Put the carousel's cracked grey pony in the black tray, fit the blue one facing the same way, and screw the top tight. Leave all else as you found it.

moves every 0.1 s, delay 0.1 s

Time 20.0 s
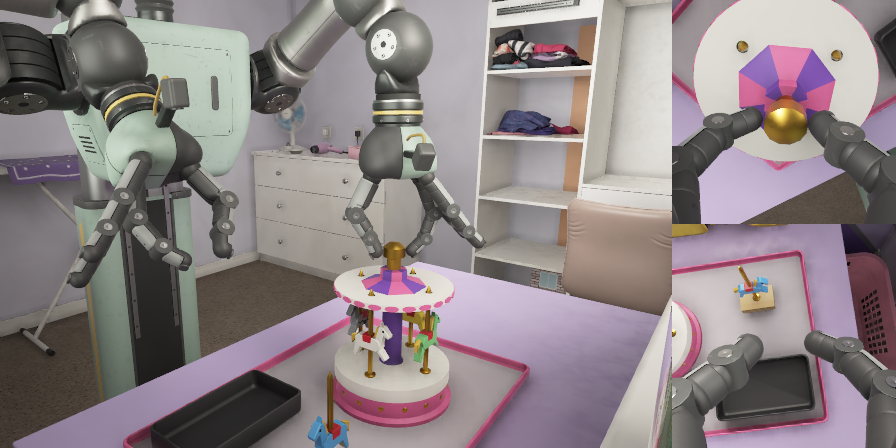C513 R469533357548577457433500426026t500477645i523601631m500521647r477601631e372463353 L519544392500600499401500488029t500525645i523402633m500478646r477400631e518442465

Lt500496500
Lt500493498i500496497m500512496r500500499
Lt500482493i500499499m500528487r500503502
L500500502500497500500t500475489i500503502m500537479r500506505
L500500502500485500500t500477490i500507505m500533482r500506505
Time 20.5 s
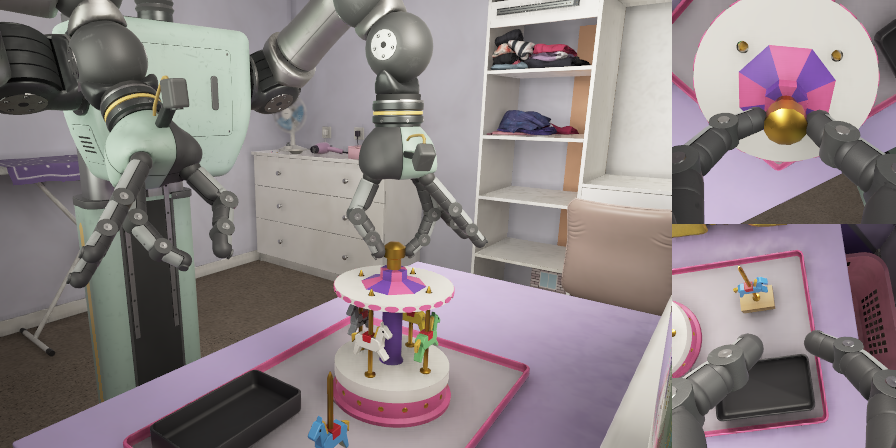C513 R469533357548577457433500426026t500477645i523601631m500521647r477601631e372463353 L519544392500600500401500487022t500522644i523401632m500482646r477403634e518442465

L500500502500472500500t500478491i500506505m500532484r500505504
L500500503499458500500t500479492i500507505m500530485r500504503
L499501503499449500500t500480492i500507504m500530486
L499501503500446500500i500506504m500529486r500503502
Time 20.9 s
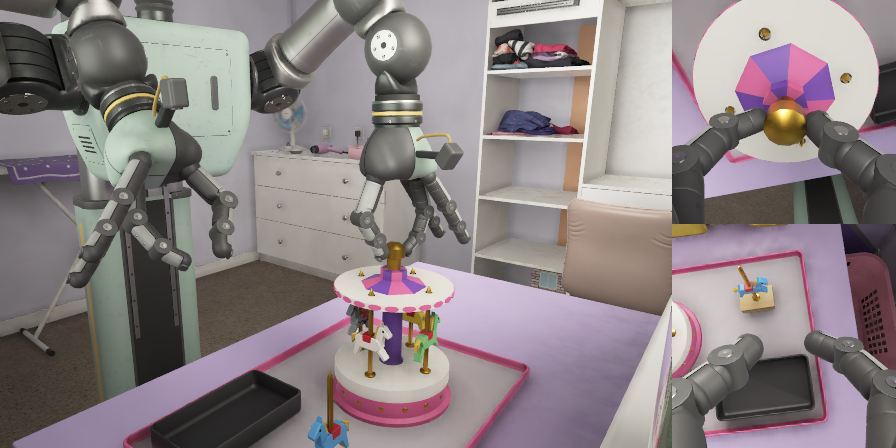C513 R469533357548577457433500426026t500477645i523601631m500521647r477601631e372463353 L519544392500600499418500442021t500521644i523409638m500482646r477409639e520445465

L499501503500445501500t500481493i500506504
L499501502499444501500i500507504m500528487
L498500502499444500500i500504502e502508497
L498501502500445500500e498503496
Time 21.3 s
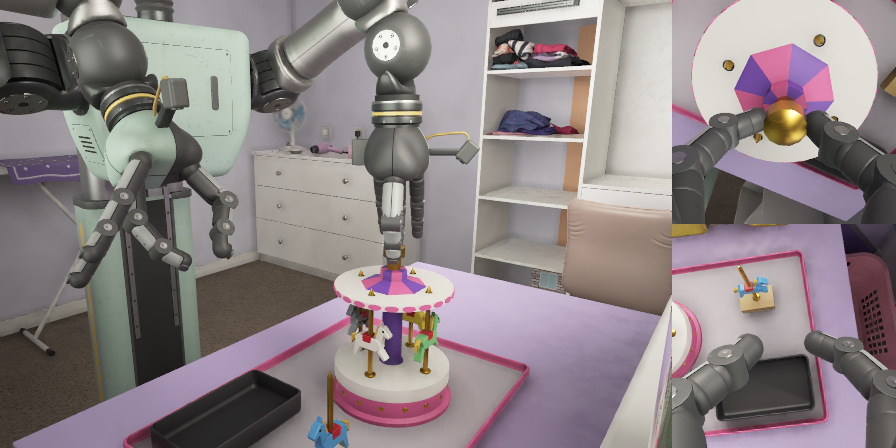C513 R469533357548577457433500426026t500477645i523601631m500521647r477601631e372463353 L519544392500600500488500401022t500522644i523417643m500482646r477411640e524451465

L498501502500444501500i500502501r500501500e498502496
L498500501499444501500e498501497
L498500501499444500500t500481493i500503501m500527488r500502501e499503497
L498501501499445500500r500505502e498502497
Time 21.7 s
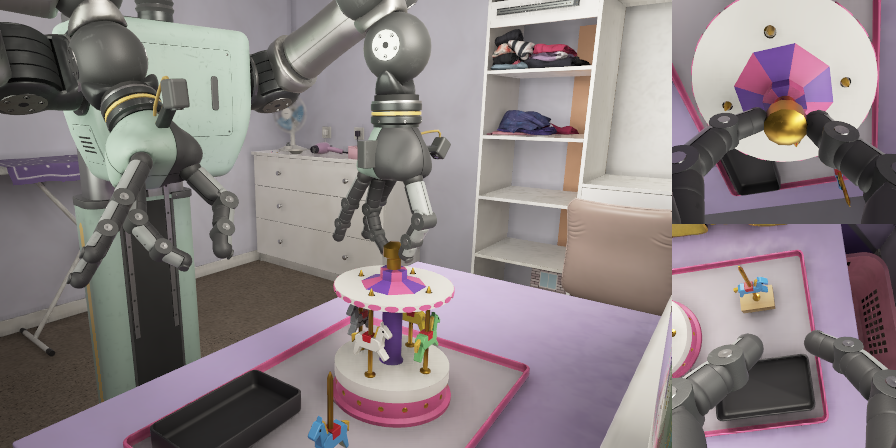C513 R469533357548577457433500426026t500477645i523601631m500521647r477601631e372463353 L519544393500600500565500424022t500522644i523419644m500483646r477413641e524451465

L499501500499445501500t500482493m500526488r500505503e499502497
L499500500499444501500i500502501r500505502e499502497
L499500500499445500500r500505502e499502497
L499500500499444500500e499503497
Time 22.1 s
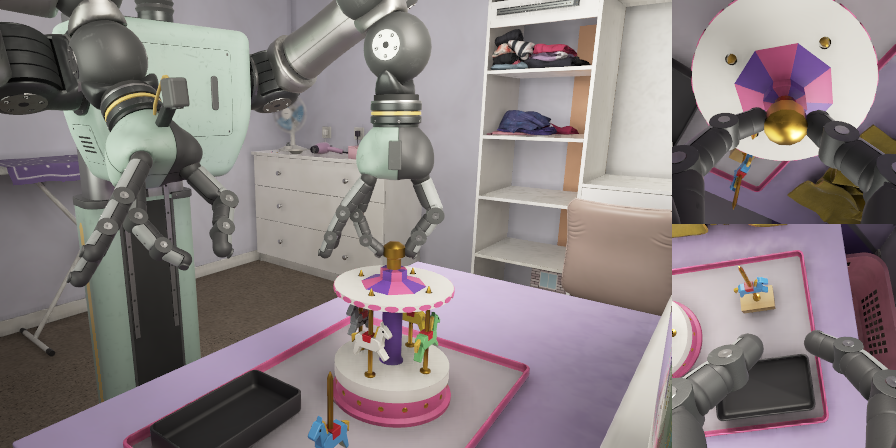C513 R469533357548577457433500426026t500477645i523601631m500521647r477601631e372463353 L518544392500600500600500497022t500522644i523421645m500483646r477418643e524451465

L500501500499444500500e498502497
L500500500499444501500e499503497
L500500500499444500500e500503498
L501501500499444500500e499501498
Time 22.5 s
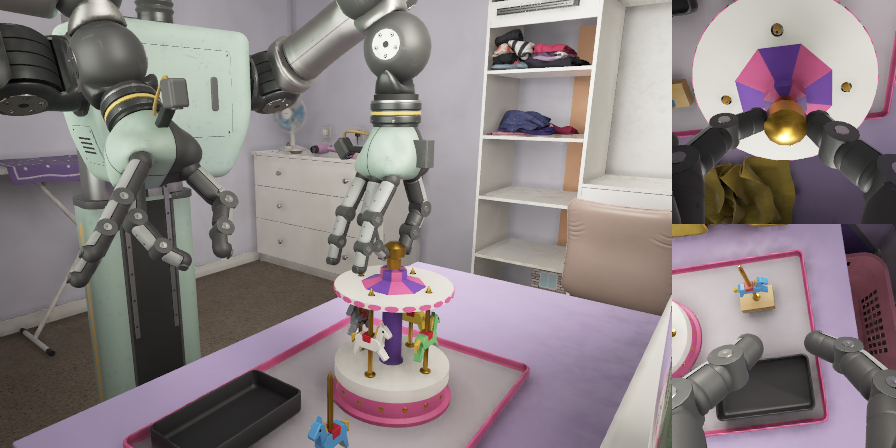C513 R469533357548577457433500426026t500477645i523601631m500521647r477601631e372464353 L518544392499600500569500572022t500522644i523422645m500483646r477421644e524451464

L501500500499445500500e500502498
L501500501499445500500e500502498
L501501501499444501500e500502498
L501500501499444501500e500501499
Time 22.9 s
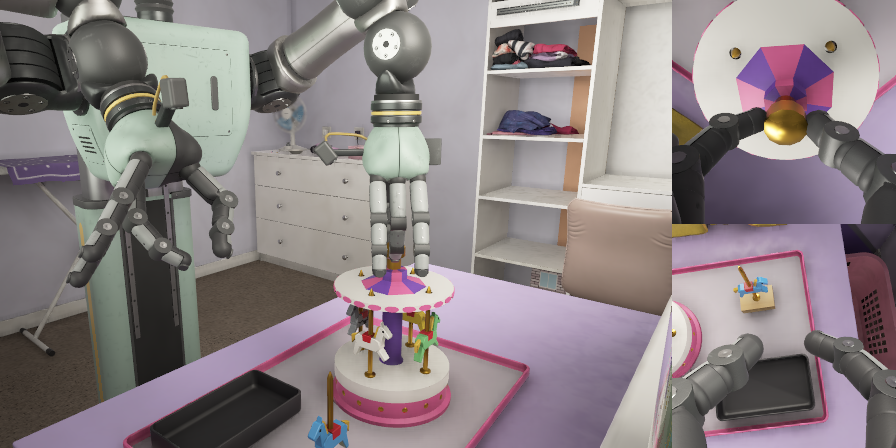C513 R469533357548577457433500426026t500477645i523601631m500521647r477601631e372463353 L518544392500600500493500600022t500522644i523422645m500483646r477421644e524452464

L501500502499448500500t500486495m500520492r500501501
L501501502500466500500t500495499m500507498r500501500
L501501502500485500500t500501500m500500501r500500499
L500500502500499500500m500499500r500499500
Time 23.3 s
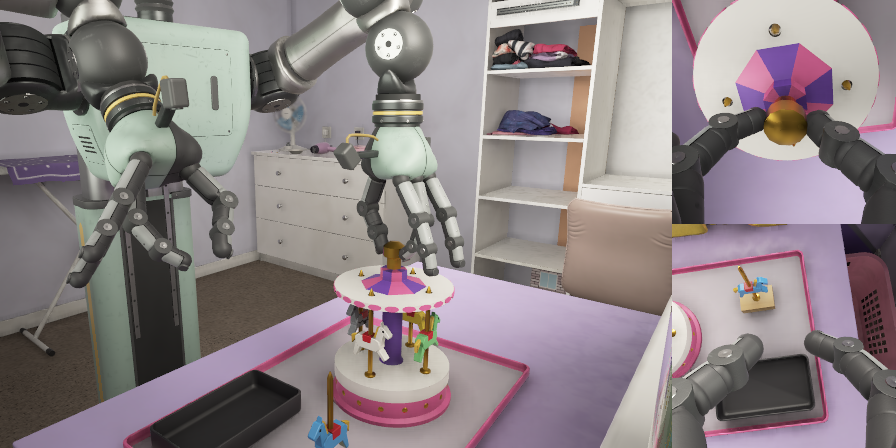C513 R469533357548577457433500426026t500477645i523601631m500521647r477601631e372463353 L519544392499600500437500578023t500522644i523422645m500482646r477422645e525453464

L500500502500508500500t500501500r500499500
L500500501500519500500t500501500m500500499
L500500501500530500500t500503500m500498500e494492499
L499499501500543500500t500506500i500492496m500493500r500492496
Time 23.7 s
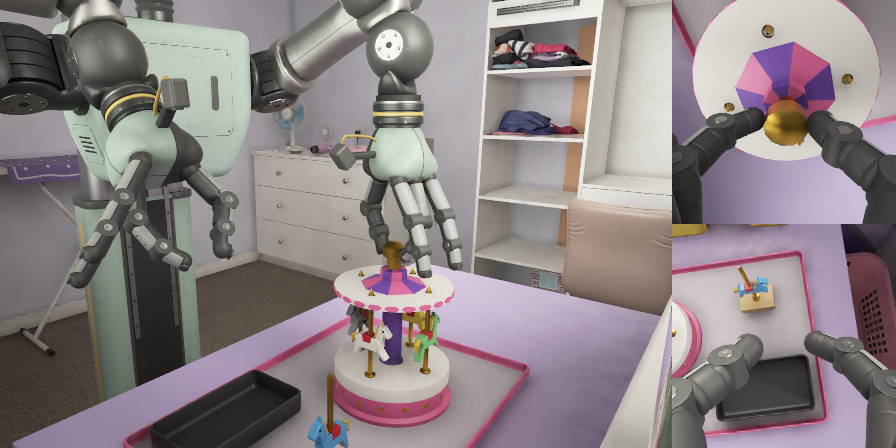C513 R469533357548577457433500426026t500477645i523601631m500521647r477601631e372463353 L519544392499600500452500588026t500524645i523422645m500480646r477421645e525453464

L499498501500552500500t500507500i500486492r500486492
L499499501500555500500t500504500i500483489r500484491e489487498
L500499501500555499500t500501500i500487491r500487491
L499499502500556499500t500499500i500489492r500489492
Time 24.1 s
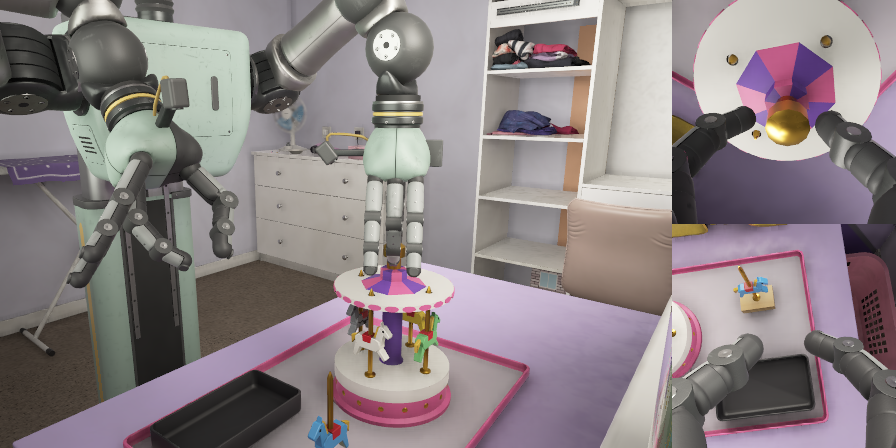C513 R469533357548577457433500426026t500477645i523601631m500521647r477601631e372463353 L518545392499600500526500597039t500530645i523408637m500474646r477406637e521447464

L499499502500556500500i500491494r500495496
L500498502501555500500r500497498e495496498
L500499502501555500500r500496496e498501497
L499499502500555500500e499501498
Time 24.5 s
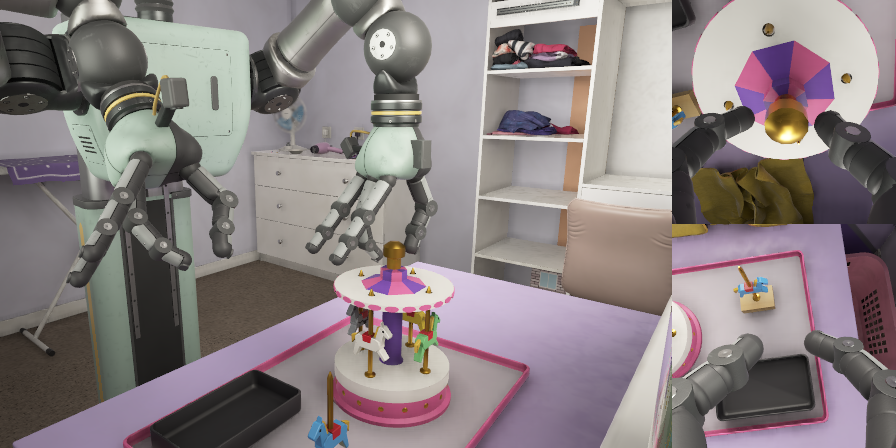C513 R469533357548577457433500426026t500477645i523601631m500521647r477601631e372463353 L518544392500600501589500546038t500529645i523398630m500473646r477401632e518443464

L500499502500555499500i500498498r500497497e498500499
L500499502500555499500e498500498
L500499502501556500500e500502498
L500499502501556500500e501503498
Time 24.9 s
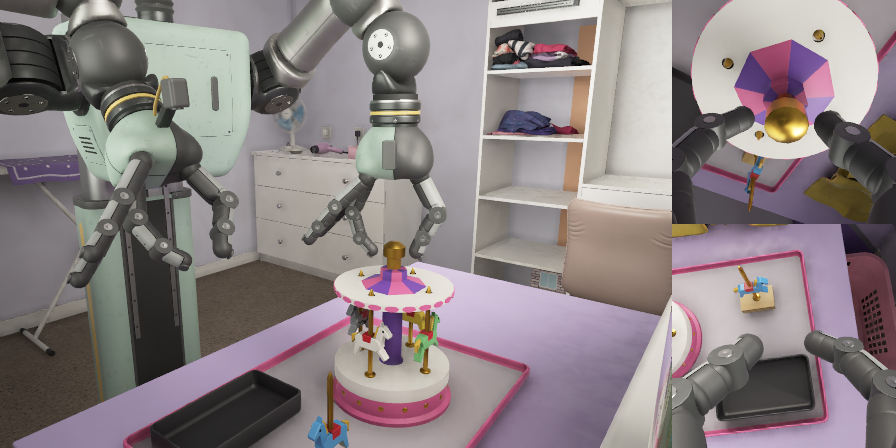C513 R469533357548577457433500426026t500477645i523601631m500521647r477601631e372463353 L518544392500600501594500465038t500529645i523399631m500473646r477398629e517442465

L501499502500556500500e500501499
L501499502500555499500e499500500
L500499502500555499500e500502499
L500499502501556500500e499501498
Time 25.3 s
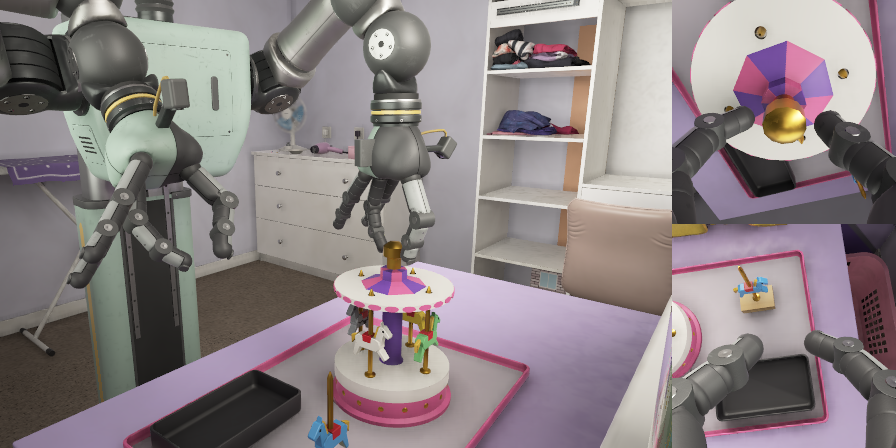C513 R469533357548577457433500426026t500477645i523601631m500521647r477601631e372463353 L518544392501600500538500407038t500529645i523399631m500473646r477398629e518442465

L500499502501556500500e499500498
L501499501500555500500e500501499
L501499501500556500500e501503499
L501499501500556499500e500502499
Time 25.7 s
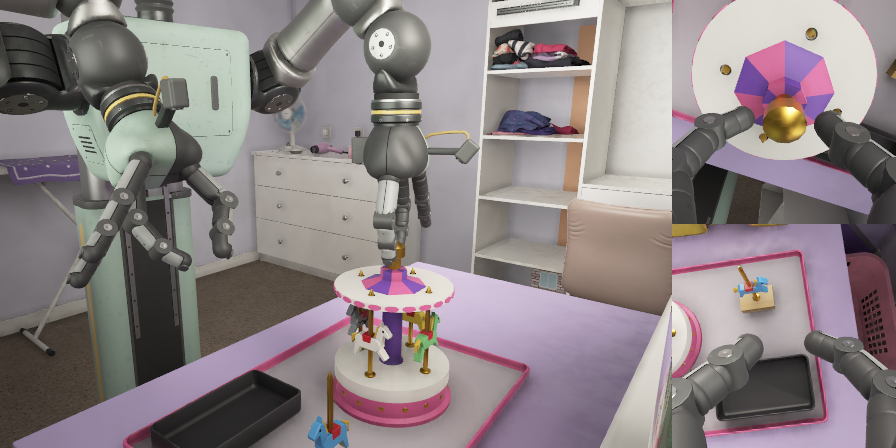C513 R469533357548577457433500426026t500477645i523601631m500521647r477601631e372463353 L519544392500600500456500410038t500529645i523399631m500473646r477398629e518442465

L500499501500556499500e500502498
L500499502501555500500e500503498
L500499501501552500500
L500499501500532500500
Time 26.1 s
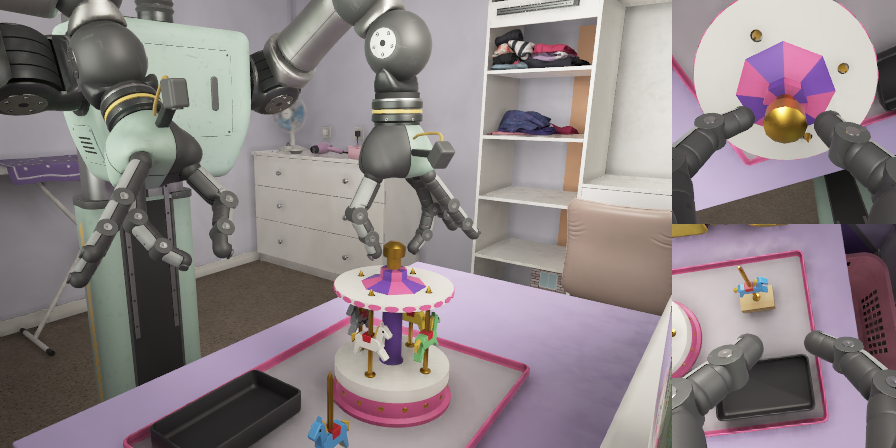C513 R469533357548577457433500426026t500477645i523601631m500521647r477601631e372463353 L519544392500600500404500471038t500529645i523399631m500473646r477398629e518442465

hold
L500499502500502500500
hold
hold
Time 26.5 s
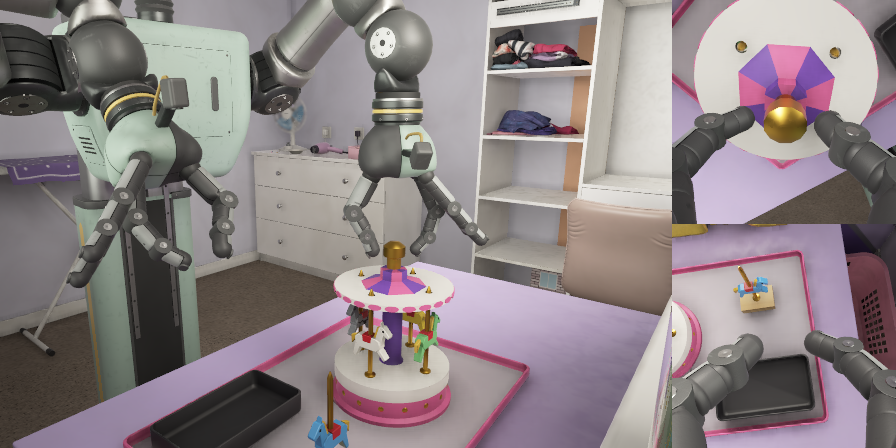C513 R469533357548577457433500426026t500477645i523601631m500521647r477601631e372463353 L519544392500600500400500491038t500529645i523399631m500473646r477398629e516441465

L500500501499498500500t500499500i500498498m500501500
L500501502499497500500t500496500m500504500
L501500502500497500500
Lt500496500m500504500
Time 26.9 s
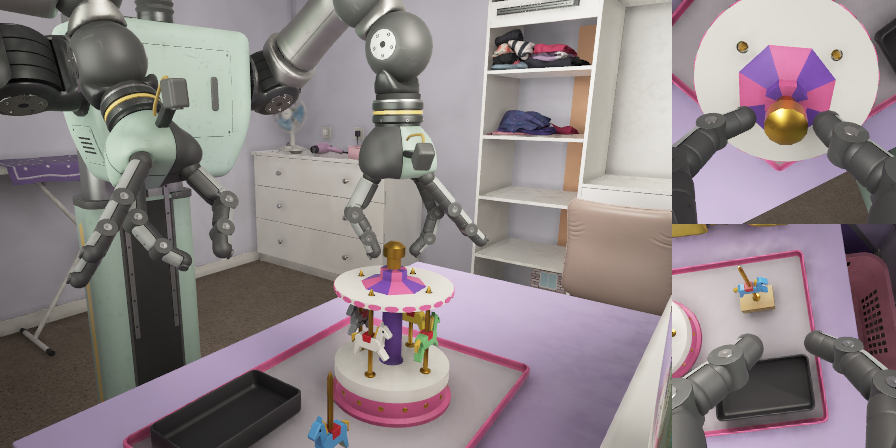C513 R469533357548577457433500426026t500477645i523601631m500521647r477601631e372463353 L519544392500600499401500488035t500527645i523400631m500475646r477398629e517441465

Lt500496500m500504500
Lt500496500m500504500
Lt500500501m500500501
L500500502t500493498i500499499m500510497r500502502
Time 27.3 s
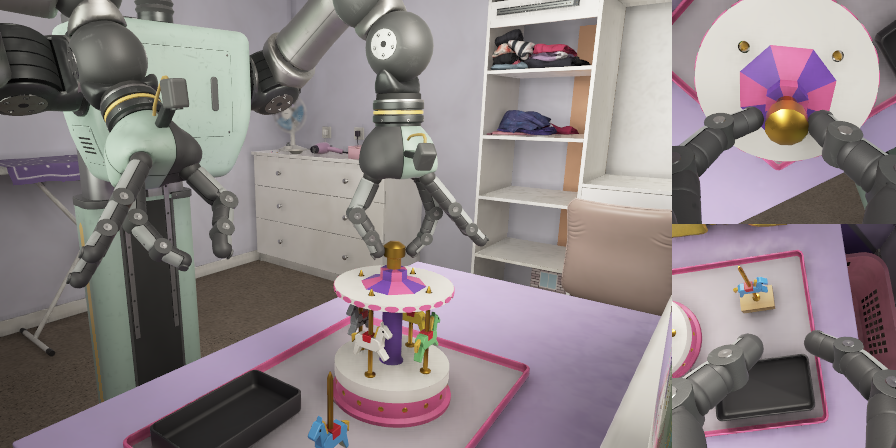C513 R469533357548577457433500426026t500477645i523601631m500521647r477601631e372463353 L519544392500600500401500487027t500524645i523400631m500480646r477398629e517441465

Lt500483494i500502501m500524490r500505504
Lt500473488i500504504m500537479r500506505
Lt500477490i500506505m500531483r500506505
L500499502500498500500t500476490i500505504m500532484r500506505
L500499502500486500500i500505504m500531484r500507505
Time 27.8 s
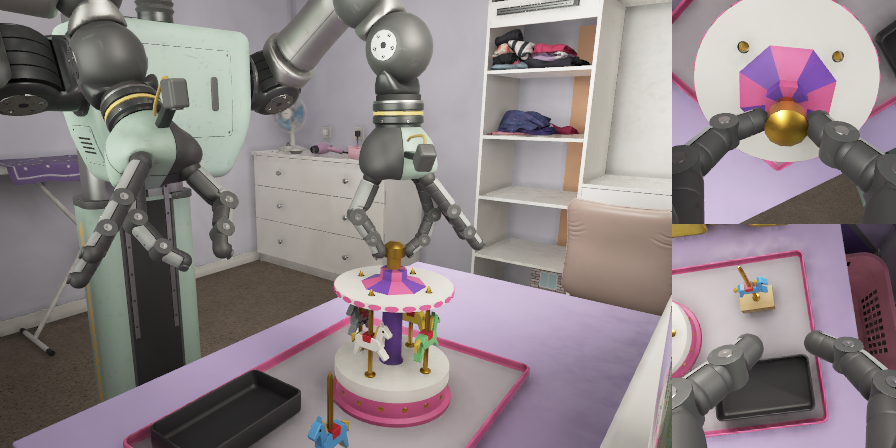C513 R469533356548577457433500426026t500477645i523601631m500521647r477601631e372463353 L519544392500600500401500487021t500522644i523405635m500483645r477403634e517441465

L500500502499472500500i500504503r500507505
L500500502499458500500t500477491i500503502r500507504
L499500503500449500500t500478491m500530485r500507504
L499501503500445501500r500507504
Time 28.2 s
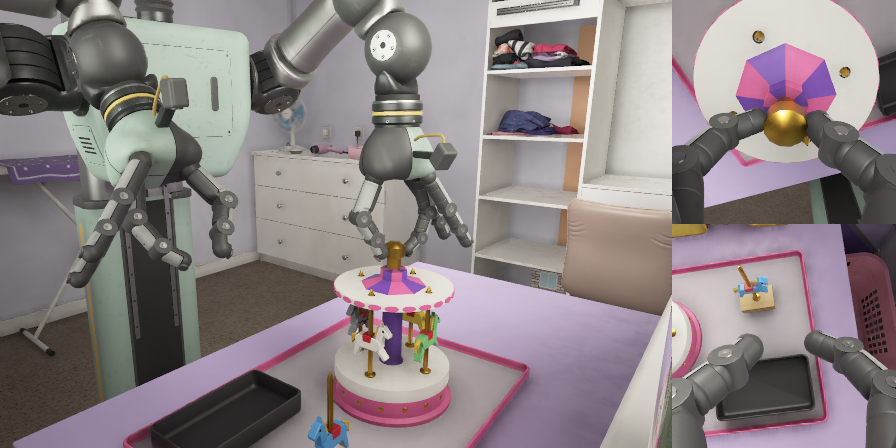C513 R469533357548577457433500426026t500477645i523601631m500521647r477601631e372463353 L519544392500600499413500451021t500522644i523410639m500483645r477411639e519444465

L499500502499445501500i500501501r500507504
L499500502499444500500i500502501m500529486r500506503
L498501502500444500500t500479492i500501501e504510497
L498500502500444500500e501506497
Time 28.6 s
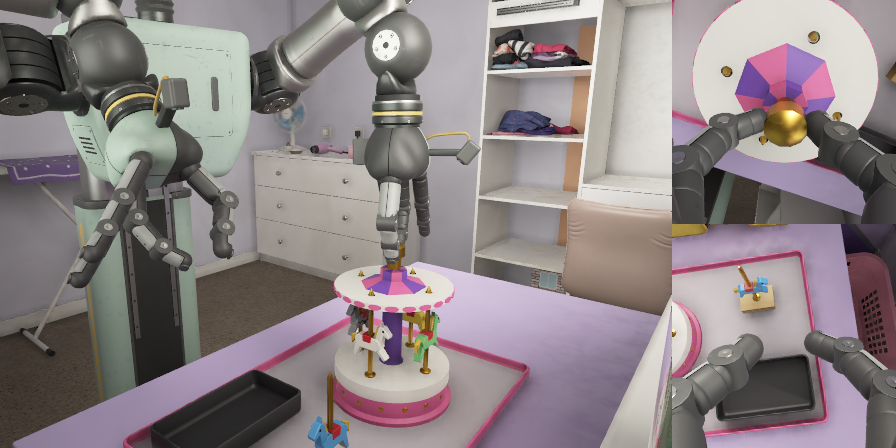C513 R469533357548577457433500426026t500477645i523601631m500521647r477601631e372463353 L519544392501600500477500403021t500522644i523411640m500483645r477419644e524450465

L498500501499444500500r500502501e499502498
L498500501499444501500e499502498
L498500501499445501500e499502497
L499500500499445500500e498502496
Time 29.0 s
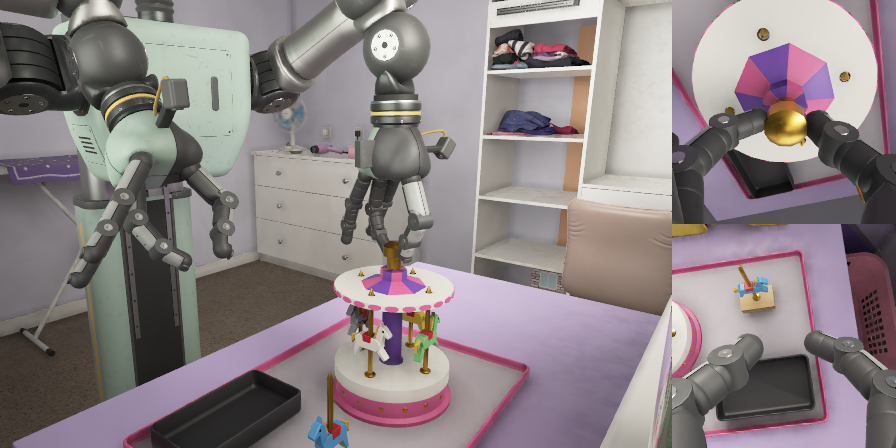C513 R469533357548577457433500426026t500477645i523601631m500521647r477601631e372463353 L519544393500600501557500418021t500522644i523413641m500483645r477422645e524451465

L499500500499444500500t500479492m500528487e499503497
L499500500499445500500e499501498
L500500500499445500500e499502497
L500500500499444500500e499502497
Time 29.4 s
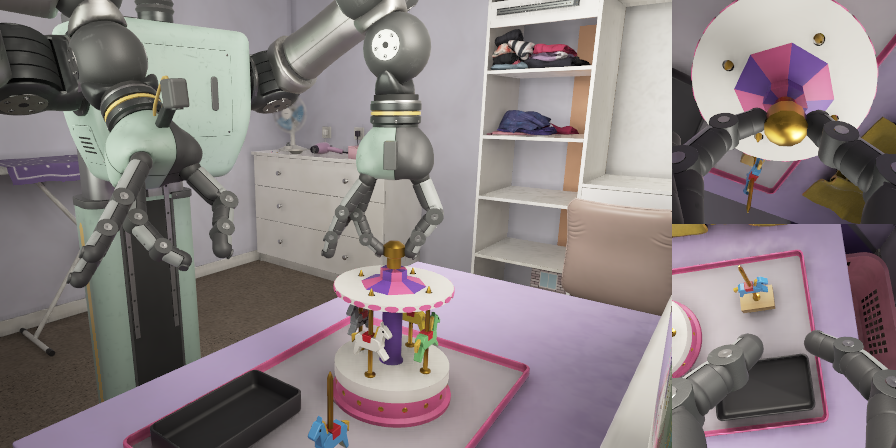C513 R469533357548577457433500426026t500477645i523601631m500521647r477601631e372463353 L518544393500600501599500486021t500522644i523413641m500483645r477422645e524451464

L500500500499444500500t500480492m500527488e499502498
L501500500499444500500e499502498
L501500500499444500500m500526488e499501498
L501500500499444500500t500481492e500502498
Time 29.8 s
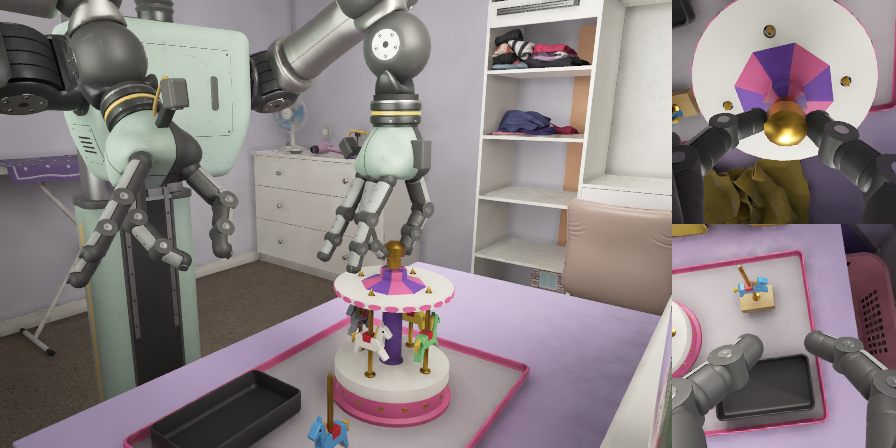C513 R469533357548577457433500426026t500477645i523601631m500521647r477601631e372463353 L518544392500600501576500565022t500522644i523413641m500483645r477422645e524452464

L501500500499444500500e500502499
L502500501499444500500e499501499
L502500501499445500500e500502499
L502500501499445500500e500501499
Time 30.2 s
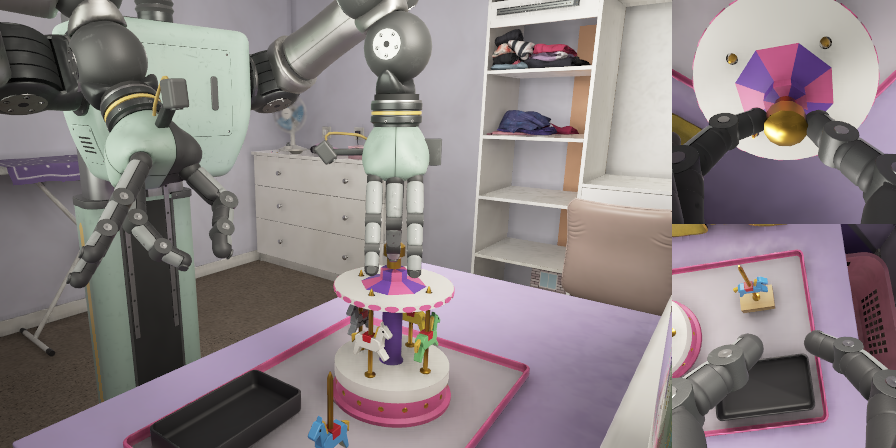C513 R469533357548577457433500426026t500477645i523601631m500521647r477601631e372463353 L518544392500600500503500600022t500522644i523413641m500483645r477422645e524452464

L502500502499448500500t500485495m500521492
L501500502499465500500t500495499i500499500m500507498e502504499
L501500502500486500500t500501500m500500501
L501501502500499500500m500499500
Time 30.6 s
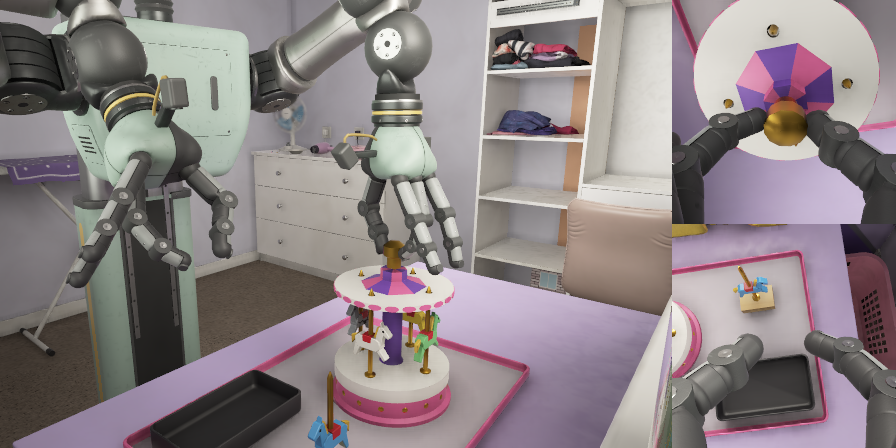C513 R469533357548577457433500426026t500477645i523601631m500521647r477601631e372463353 L519544392500600500438500579022t500522645i523413641m500482646r477422645e525453465

L501501502500507500500
L500500502500519500500t500500499i500501501m500499499
L500499501500531500500t500502500i500500501m500498500
L499499501500543500500t500505500i500495497m500493500r500492496e491490497
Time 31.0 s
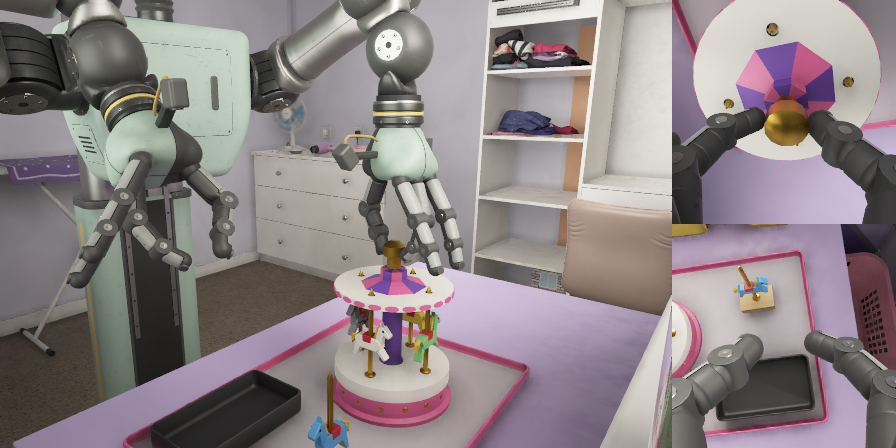C513 R469533357548577457433500426026t500477645i523601631m500521647r477601631e372463353 L519544392500600500447500585026t500524645i523413641m500480646r477422645e525452465

L499499501500551500500t500506500i500492495r500486492
L499498501500555500500i500488491r500483489
L499498501500556499500t500501500i500491493r500485489e488487497
L500499502500556499500i500493494r500489492
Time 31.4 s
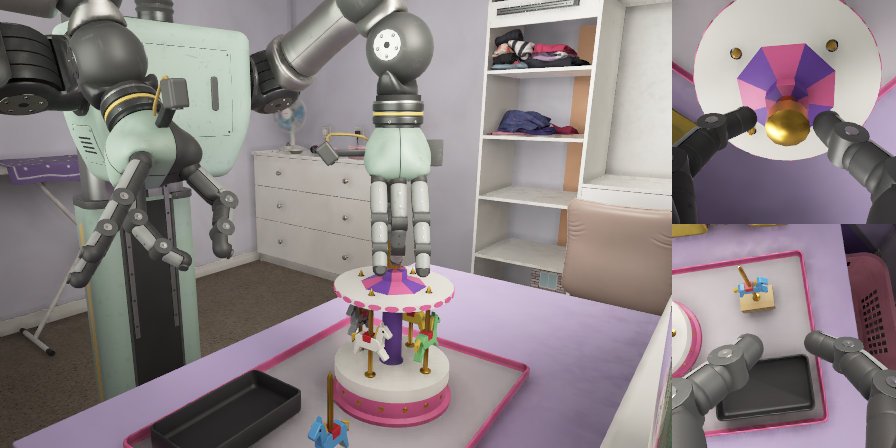C513 R469533357548577457433500426026t500477645i523601631m500521647r477601631e372463353 L518544392499600500515500599037t500529645i523406637m500474646r477411639e521447465

L499499502501555500500i500495496r500492494e492494497
L499499502501556500500
L500499502500556499500r500497498e497499498
L500499502500556499500i500499499e501502499
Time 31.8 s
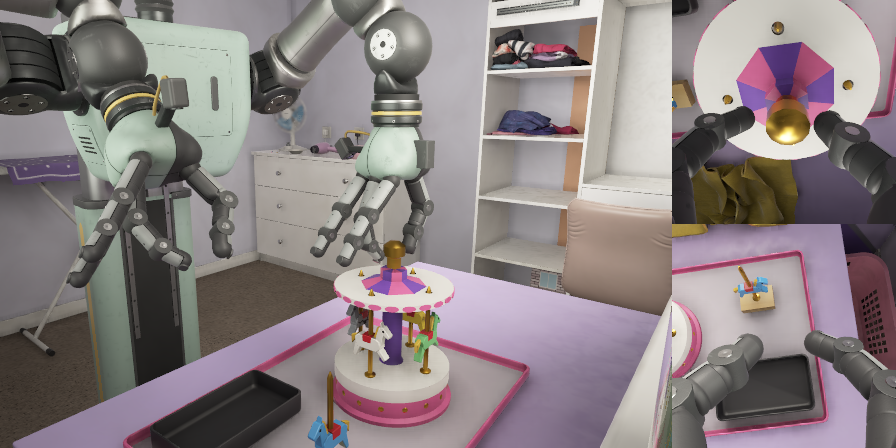C513 R469533357548577457433500426026t500477645i523601631m500521647r477601631e372463353 L518544392499600501584500555038t500529645i523399630m500473646r477399630e517443464

L500500503501555500500i500499499e501503498
L500499502501556500500e499501498
L500499502500556500500e499501498
L500498502500556500500e500502499
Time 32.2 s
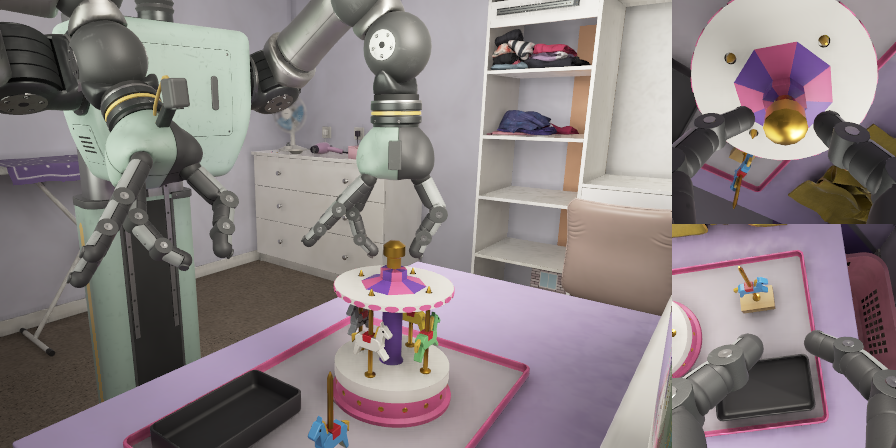C513 R469533357548577457433500426026t500477645i523601631m500521647r477601631e372463353 L518544392500600501597500476038t500529645i523398629m500473646r477397629e518443464

L500499502500556499500e501503499
L501499502500556499500
L501499502501555500500e498500498
L500499502501556499500e501503498
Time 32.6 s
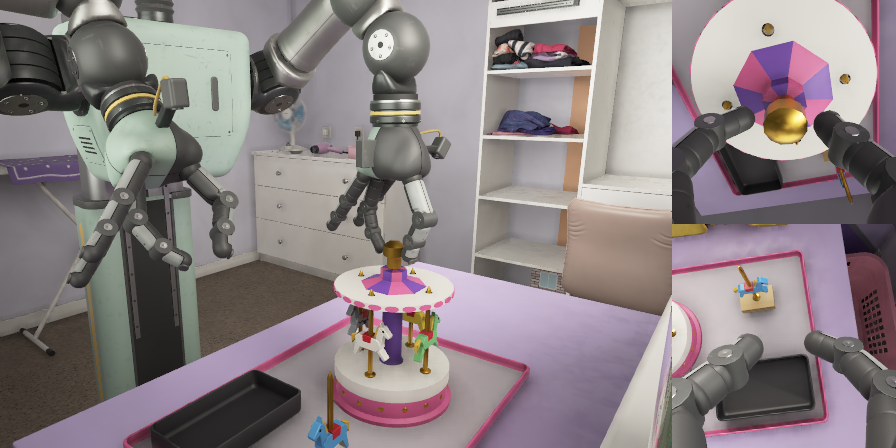C513 R469533357548577457433500426026t500477645i523601631m500521647r477601631e372463353 L518544392500600500546500411038t500529645i523397629m500473646r477397629e517442465

L500500501500556499500e501502498
L501499501500555500500e500501499
L501498502501555500500e501503499
L501499502501555500500e501504498
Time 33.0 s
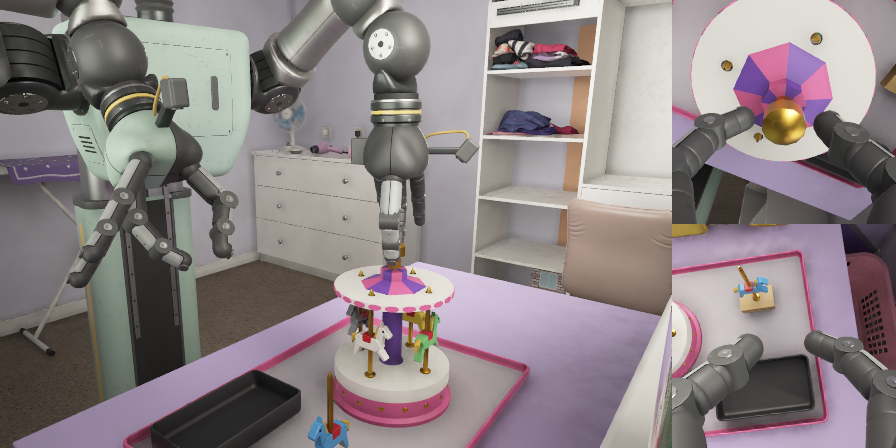C513 R469533357548577457433500426026t500477645i523601631m500521647r477601631e372463353 L519544392500600500465500406038t500529645i523397629m500473646r477397629e518442465

L500499501500556500500e500502498
L500499500500556499500e499501498
L500499501500552499500
L500499501500533500500
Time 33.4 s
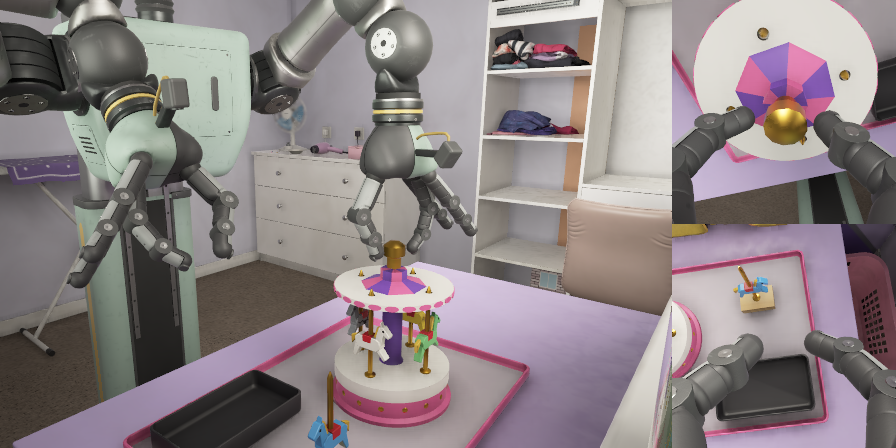C513 R469533357548577457433500426026t500477645i523601631m500521647r477601631e372463353 L519544392500600500407500462038t500529645i523397629m500473646r477397629e518442465

hold
L500499502500502500500
hold
hold
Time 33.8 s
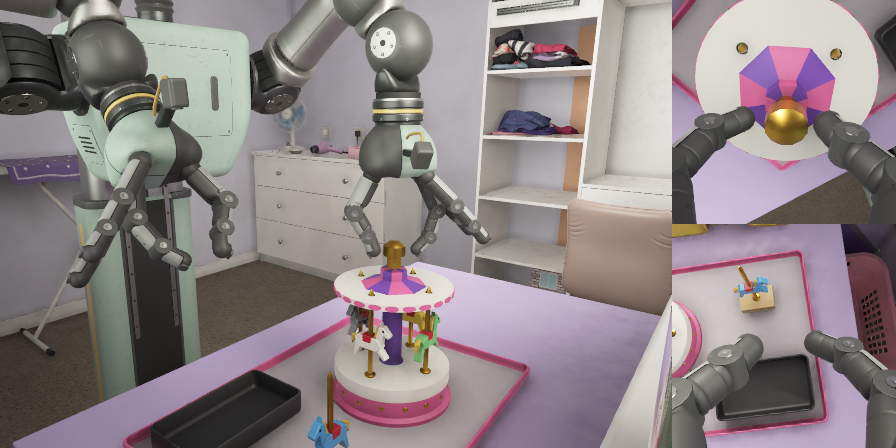C513 R469533357548577457433500426026t500477645i523601631m500521647r477601631e372463353 L519544392500600499400500491038t500529645i523397629m500473646r477397629e517441465

L500499501500498500500t500499500
L500499501500496500500t500496500m500504500
hold
L500500502t500496501m500504501
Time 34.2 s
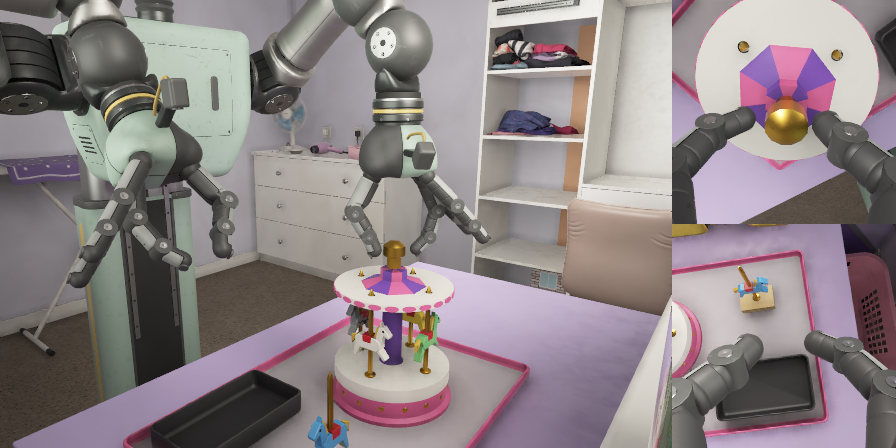C513 R469533357548577457433500426026t500477645i523601631m500521647r477601631e372463353 L519544392500600500401500488034t500527645i523397629m500475646r477397629e517441465

Lt500496501m500504501
Lt500496500m500504500
Lt500497499m500504499
Lt500489496i500504503m500516494r500503502
